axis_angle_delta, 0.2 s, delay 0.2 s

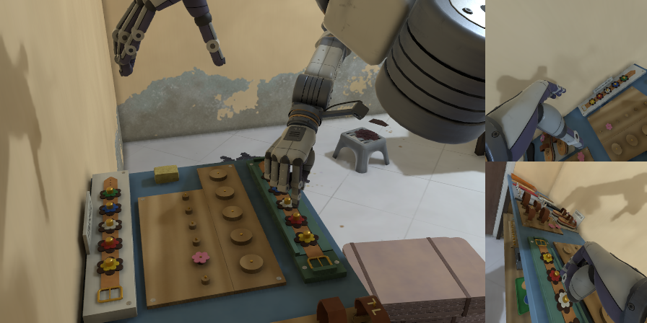R 412 -82 45, 11 32 -94, 55 77 33, 0, tips 21 44 80, 17 47 124, 6 44 75, -10 40 66, -22 39 60. L 611 28 355, 0 0 -100, -100 0 0, 96, tips 15 12 123, 21 -106 124, 4 -106 125, -13 -107 122, -28 -104 102. Base. Camera 608 659 546, -12 -87 -48, -99 14 -1

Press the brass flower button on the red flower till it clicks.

right position: -0.1 1.2 -0.9; rotation: 0.85 -0.50 -0.18 0.1; thumb: 0.1 0.0 0.0; index: 0.0 0.1 0.1; middle: 0.0 0.0 0.0; ring: 0.0 0.0 0.0; little: 0.0 0.0 0.0
left position: 0.0 0.0 0.0
base: 0.0 0.0 0.0
